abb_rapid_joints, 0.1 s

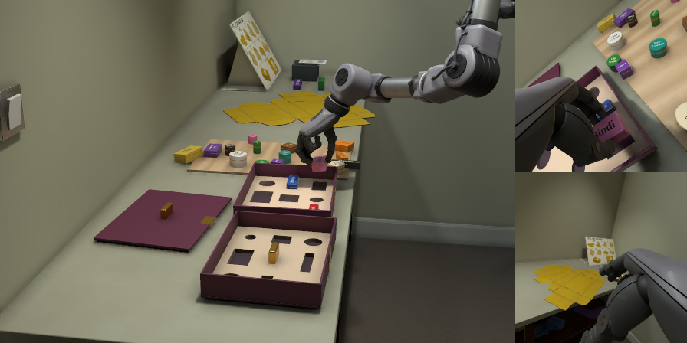R joints -18 10 137 20 -55 21, 431 -227 333, 38 42 -82, 92 -13 36, 96, tips 15 -12 123, 26 105 124, 5 106 125, -16 106 122, -40 102 103. L joints -18 22 96 -2 -59 55, 341 450 84, -10 -10 -99, -71 -69 14, 29, tips 15 -25 124, 23 -70 125, 5 -70 125, -12 -43 56, -28 -40 50. Torso joints 648. Base. Camera -1012 1609 676, 77 -55 -33, -58 -81 0
T_ROB_R: MoveAbsJ [-18.1,10.5,136.9,20.0,-55.0,20.9], vmax, fine, tool0;
T_ROB_R: g_MoveTo 96.0;
T_ROB_R: Set_thumb [15.0,-12.1,123.1];
T_ROB_R: Set_index [25.9,105.4,124.4];
T_ROB_R: Set_middle [5.0,106.3,125.3];
T_ROB_R: Set_ring [-16.1,106.2,121.7];
T_ROB_R: Set_little [-39.7,102.0,103.2];
T_ROB_L: MoveAbsJ [-17.8,22.2,96.4,-2.0,-59.5,55.3], vmax, fine, tool0;
T_ROB_L: g_MoveTo 29.5;
T_ROB_L: Set_thumb [14.6,-25.4,123.9];
T_ROB_L: Set_index [22.5,-69.8,125.2];
T_ROB_L: Set_middle [5.0,-69.9,124.9];
T_ROB_L: Set_ring [-11.8,-42.8,55.8];
T_ROB_L: Set_little [-27.8,-40.3,50.3];
Set_torso [648.3];
Set_base [0.0,0.0,0.0];

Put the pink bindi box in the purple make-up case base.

T_ROB_R: MoveAbsJ [-18.0,10.4,136.9,19.9,-55.0,20.9], vmax, fine, tool0;
T_ROB_L: MoveAbsJ [-17.6,21.6,91.6,-3.1,-55.3,56.5], vmax, fine, tool0;
T_ROB_L: g_MoveTo 14.6;
T_ROB_L: Set_thumb [15.5,-35.5,121.6];
T_ROB_L: Set_index [21.6,-64.0,124.0];
T_ROB_L: Set_middle [5.0,-65.1,122.7];
T_ROB_L: Set_ring [-11.7,-42.8,55.7];
T_ROB_L: Set_little [-27.4,-39.6,50.8];
Set_base [0.3,-0.1,0.0];
